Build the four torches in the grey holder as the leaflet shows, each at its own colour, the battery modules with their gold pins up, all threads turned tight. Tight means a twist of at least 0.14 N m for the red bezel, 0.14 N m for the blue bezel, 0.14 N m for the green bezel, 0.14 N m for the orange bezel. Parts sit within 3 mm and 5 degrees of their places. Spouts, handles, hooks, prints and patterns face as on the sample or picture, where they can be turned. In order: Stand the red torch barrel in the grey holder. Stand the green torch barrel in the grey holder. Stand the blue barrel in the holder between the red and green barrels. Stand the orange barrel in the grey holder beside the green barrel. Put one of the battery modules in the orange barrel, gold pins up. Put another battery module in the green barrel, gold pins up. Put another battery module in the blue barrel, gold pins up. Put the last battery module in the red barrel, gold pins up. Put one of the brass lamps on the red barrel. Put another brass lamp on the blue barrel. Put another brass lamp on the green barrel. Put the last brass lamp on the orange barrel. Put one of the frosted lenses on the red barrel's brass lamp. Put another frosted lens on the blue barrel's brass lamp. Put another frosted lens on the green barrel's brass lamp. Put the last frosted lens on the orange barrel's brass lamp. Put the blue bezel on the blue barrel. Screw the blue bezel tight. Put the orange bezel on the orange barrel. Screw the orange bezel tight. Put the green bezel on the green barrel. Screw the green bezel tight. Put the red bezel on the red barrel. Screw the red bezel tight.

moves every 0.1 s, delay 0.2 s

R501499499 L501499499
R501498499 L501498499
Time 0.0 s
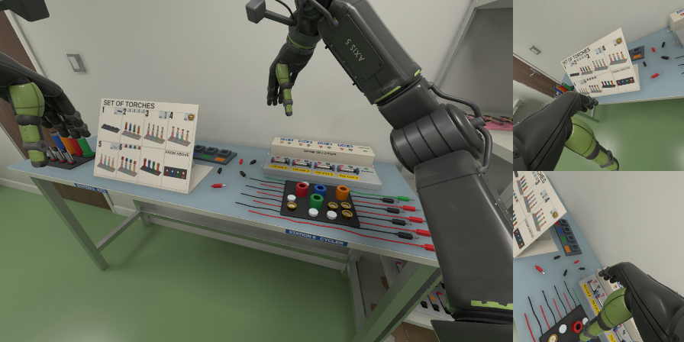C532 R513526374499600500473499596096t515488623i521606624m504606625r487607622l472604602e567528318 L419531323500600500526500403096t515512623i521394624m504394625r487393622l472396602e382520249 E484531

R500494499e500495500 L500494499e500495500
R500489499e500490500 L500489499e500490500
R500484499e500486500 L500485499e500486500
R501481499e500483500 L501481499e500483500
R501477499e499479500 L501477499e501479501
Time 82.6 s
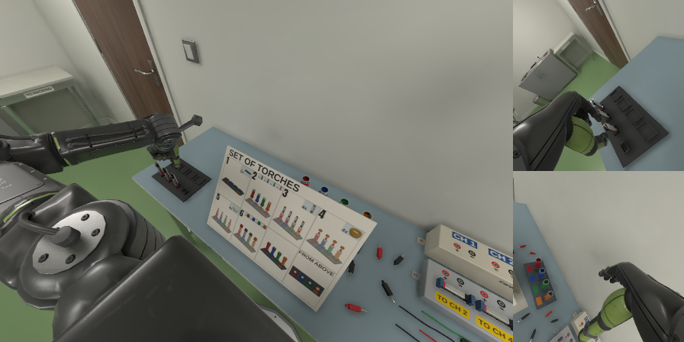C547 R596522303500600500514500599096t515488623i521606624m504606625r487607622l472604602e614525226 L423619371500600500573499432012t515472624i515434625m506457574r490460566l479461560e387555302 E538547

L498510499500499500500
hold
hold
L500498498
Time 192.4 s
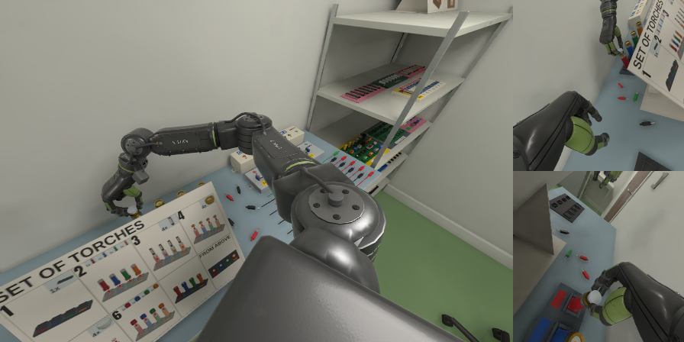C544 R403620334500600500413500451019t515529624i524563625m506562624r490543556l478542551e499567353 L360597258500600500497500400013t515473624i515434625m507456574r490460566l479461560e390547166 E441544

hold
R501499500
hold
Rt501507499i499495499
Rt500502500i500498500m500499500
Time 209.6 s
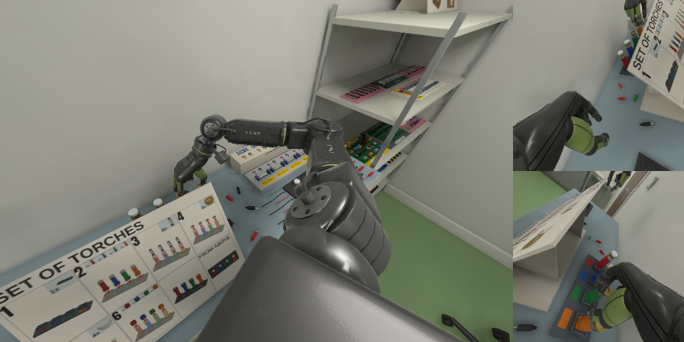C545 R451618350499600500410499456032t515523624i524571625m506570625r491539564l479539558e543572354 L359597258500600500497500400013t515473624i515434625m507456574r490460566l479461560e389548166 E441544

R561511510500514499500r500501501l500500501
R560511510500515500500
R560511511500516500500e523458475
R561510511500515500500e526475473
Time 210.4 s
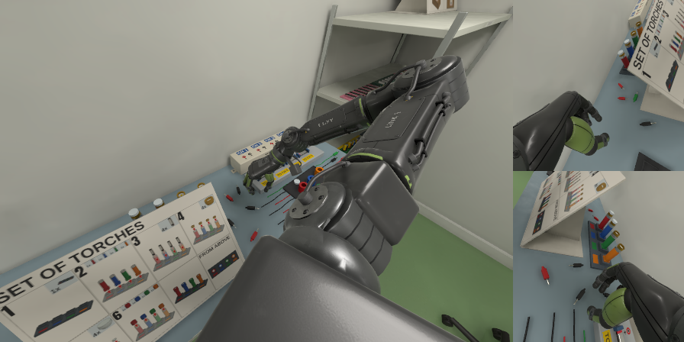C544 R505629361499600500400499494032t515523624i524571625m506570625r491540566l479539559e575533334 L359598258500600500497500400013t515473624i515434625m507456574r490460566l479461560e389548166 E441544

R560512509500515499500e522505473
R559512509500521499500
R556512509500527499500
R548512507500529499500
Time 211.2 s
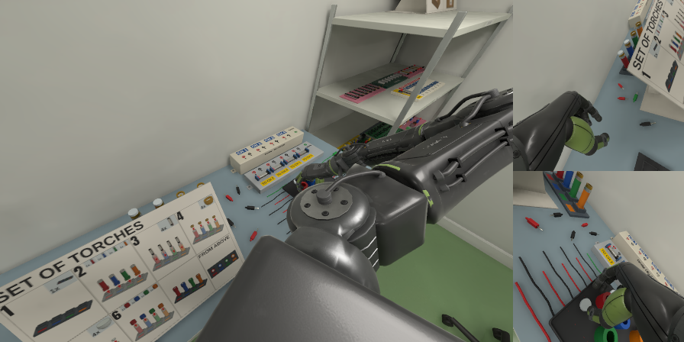C544 R550640368499600500413499548032t515523624i524571625m506570625r491540566l479539559e592536313 L359598258500600500497500400013t515473624i515434625m507456574r490460566l479461560e388548167 E441544

hold
hold
hold
hold
R499498499
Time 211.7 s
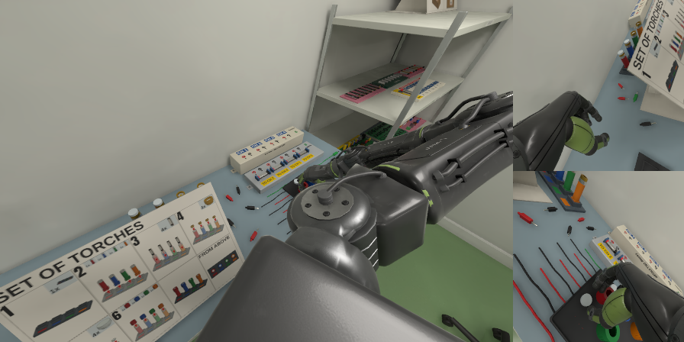C544 R551641369500600500415500552032t515523624i524571625m506570625r491540566l479539559e593537312 L359598258500600500497500400013t515473624i515434625m507456574r490460566l479461560e388548167 E441544

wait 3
R499510500
R498521500
R499522500
R500518500
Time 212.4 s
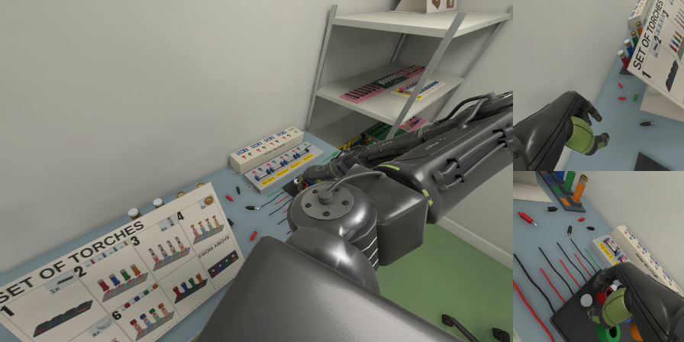C544 R551643369500600500414500552032t515523624i524571625m506570625r491540566l479539559e592539313 L359598258500600500497500400013t515473624i515434625m507456574r490460566l479461560e388548167 E441544

R500510499
hold
hold
hold
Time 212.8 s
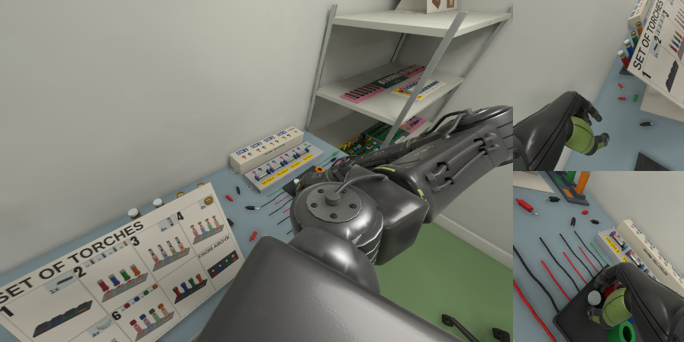C545 R550651369500600500414500552032t515523624i524571625m506570625r491540566l479539559e592545315 L359598258500600500497500400013t515473624i515434625m507456574r490460566l479461560e388548166 E441544

Rt500504500i500496500m500495500
hold
Rt500504500i500496500m500495500
Rt500503500i500496500
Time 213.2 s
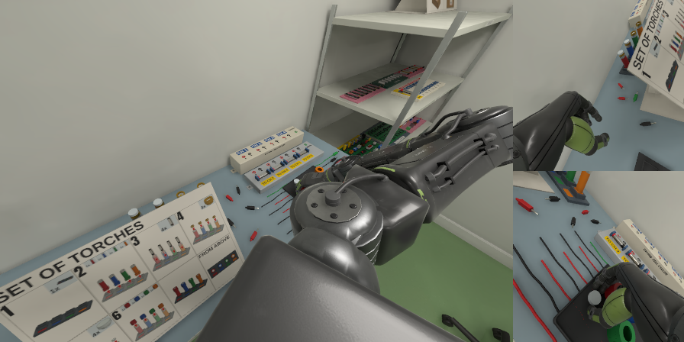C544 R551651369500600500414500552028t515525624i524569625m506568625r491540566l479539559e592545315 L359598258500600500497500400013t515473624i515434625m507456574r490460566l479461560e388548167 E441544

Rt501513497i499494499m500494498r499500499l500500499
R500498499t503527491i498487496m499487495r499500497l500500498
R500494499t502520493i498489497m500491496r500500497l501500497
R500489499t501515495i498490497m500492497r500500497
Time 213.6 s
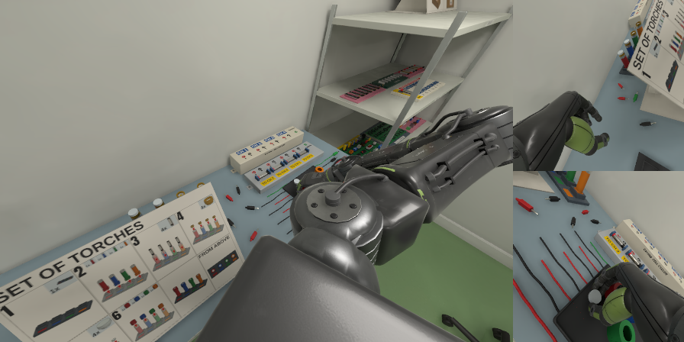C544 R551651369500600500414500552019t515530624i524565625m506563625r490540565l479539559e592545315 L359598258500600500497500400013t515473624i515434625m507456574r490460566l479461560e388548167 E441544

R500484499t500508498i499494499m500496499r500500497l501501497
R500481499t500507498m500497499r500500497
R499487498t500506499i499495499m500498500r500500497l500500498
Rt500504499i499496499r500501497l500500498
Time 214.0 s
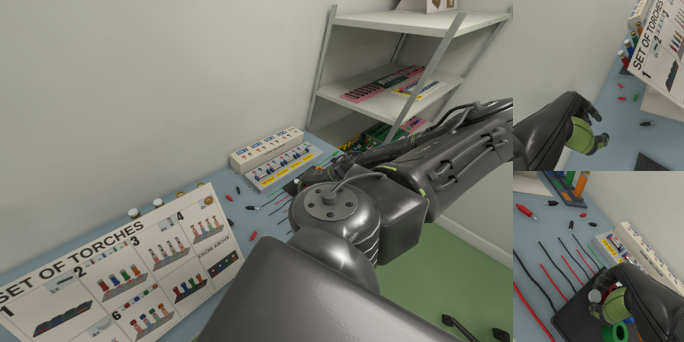C544 R551646369500600500414500552018t515531624i524566626m506562625r490540561l479540555e592542314 L359598258500600500497500400013t515473624i515434625m507456574r490460566l479461560e388548167 E441544

R500499499t500503499i499497499m500499500l500501498
Rt500502499i500498499r500502499l500501499
Rm500500499r500501501l500501501
Rl500500502
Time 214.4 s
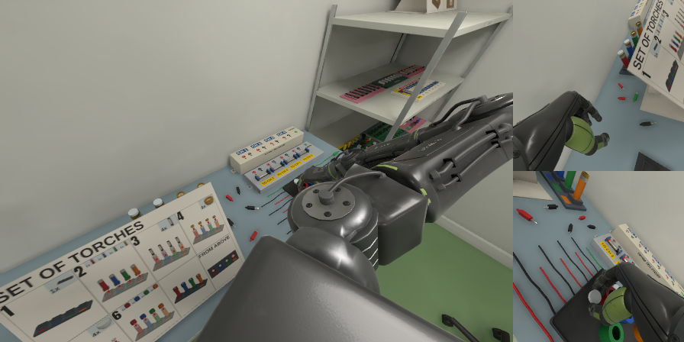C544 R550644369500600500414500552019t515529624i524565625m506562625r490541558l479540552e592539314 L359598258500600500497500400013t515473624i515434625m507456574r490460566l479461560e388548167 E441544

R496496499500497500500t501506499i499496499m500498499l500500501
R490492498500491500500t501509498i499494499m500497499r499501499l500500499e498497503
R479487496500483500500t501510498m500496499r499501498l500501498e495496508
R466484494500475500500
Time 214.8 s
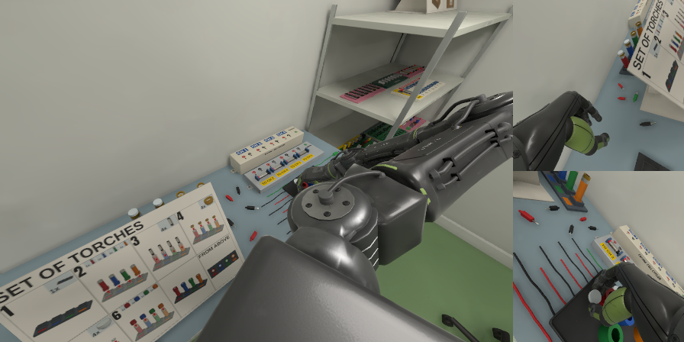C544 R549643369500600500413500549019t515530624i524565625m506562624r490542559l478541554e592539314 L359598258500600500497500400013t515473624i515434625m507456574r490460566l479461560e388548167 E441544

R454483493500472500500t501508498m500497499r500501498l500501498
R448482492500474500500t500506498i499495498m500498499
R445482491500479500500t500505499i499496499m500499500
R444482491500486500500t500504499i499497499r500500501l501499501
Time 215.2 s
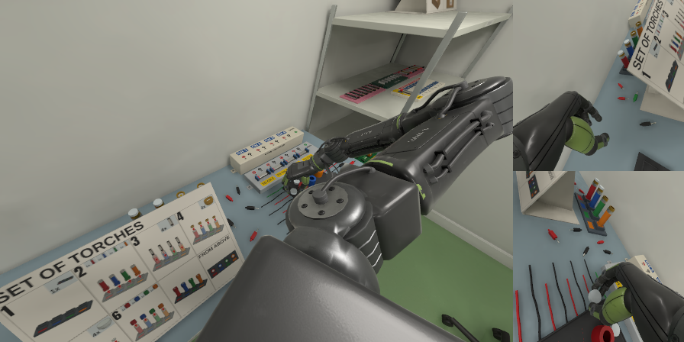C544 R532637367500600500401500514018t515530624i524565626m506562625r490543556l478542551e587537321 L359598258500600500497500400013t515473624i515434625m507456574r490460566l479461560e388548167 E441544

R444482491500489500500r500499501e480499522
R444482490500490501500r500499501e481504521
R444483490500490501500e480508522
R444483490501488500500
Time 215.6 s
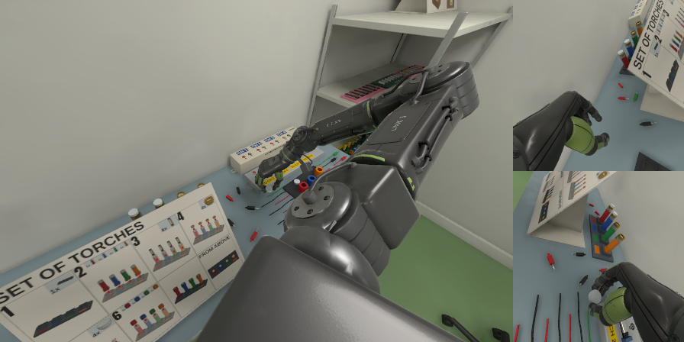C544 R507630364501600500400501491019t515529624i524565625m506563625r490542557l478541552e578534332 L359598258500600500497500400013t515473624i515434625m507456574r490460566l479461560e389548167 E441544

R444484491501488500500
R443483490500489501500
R443483490500491501500
R444484490501493501500
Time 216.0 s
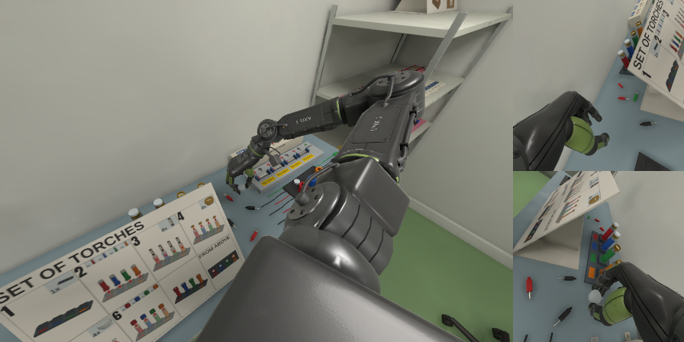C544 R482623360501600500403501474019t515529624i524565625m506563625r490542557l478541552e569540342 L359598258500600500497500400013t515473624i515434625m507456574r490460566l479461560e389548166 E441544

R443486491501493501500
R442488491501493500500e448551516
R442491491501492500500e441542512
R445495491501491501500e440532507
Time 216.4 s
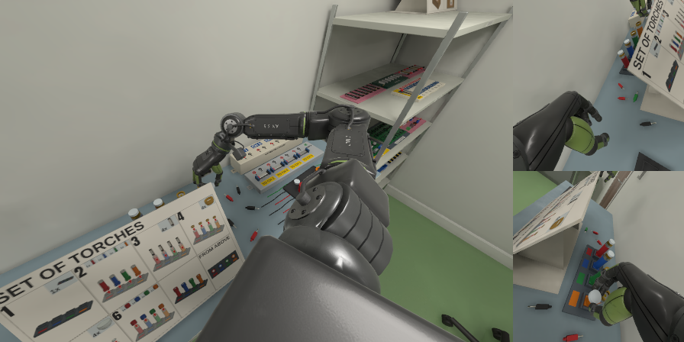C545 R457617356500600500407500463019t515529624i524565625m506563625r490542557l478541552e555562351 L359598258500600500497500400013t515473624i515434625m507456574r490460566l479461560e389548166 E441544

R457501492500493501500e451520503
R474506494500495500500t501506499i499496499m500498499e469512500
R489507497i499495499
R497503498i500496499r500501499
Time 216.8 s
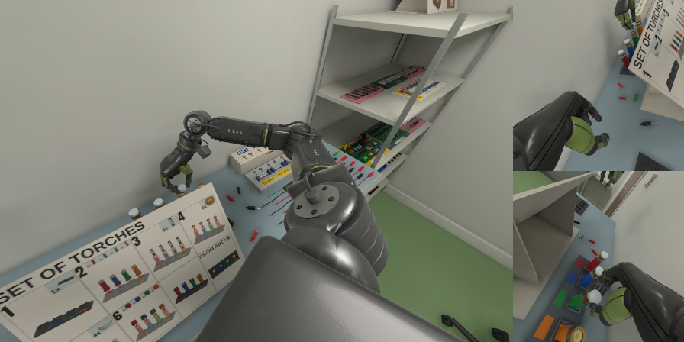C545 R436616353500600500412500453019t515529624i524565625m506563625r490542557l478541552e531576355 L360598258500600500497500400013t515473624i515434625m507456574r490460566l479461560e390548166 E441544

Rt501504499m500499500
Ri500497499r500500501
Rt500503499l500500501
Rr500499502
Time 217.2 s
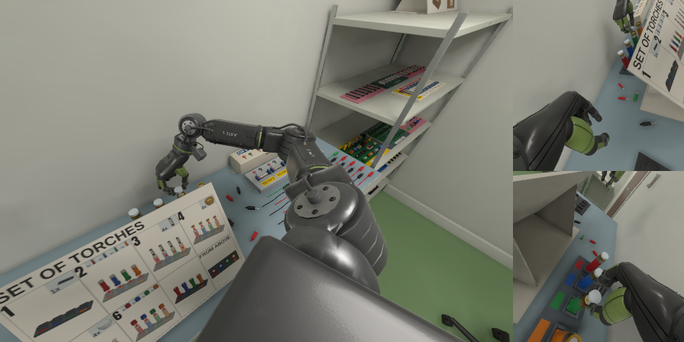C545 R434618352500600500412500452019t515529624i524565625m506562625r490543557l478541552e527577355 L359598258500600500497500400013t515473624i515434625m507456574r490460566l479461560e389548166 E441544

Rl500500502
R502499500t501505499
Rl501500500
Rt501506499i499496499m500498499r500500499
